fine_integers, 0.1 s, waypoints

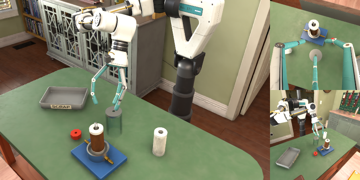R 546 -7 186, 42 15 -90, -12 -97 -22, 83, tips 0 -48 199, 42 24 199, -41 25 199. Camera 1010 551 744, -61 -56 -56, -69 73 2
54555,-679,18613,-28744,2512,-6101,8305,0,-4772,19902,4165,2397,19930,-4122,2458,19883

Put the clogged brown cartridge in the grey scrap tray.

61107,2204,21718,-28833,2386,-6037,8325,0,-4843,19903,4259,2399,19930,-4122,2445,19893
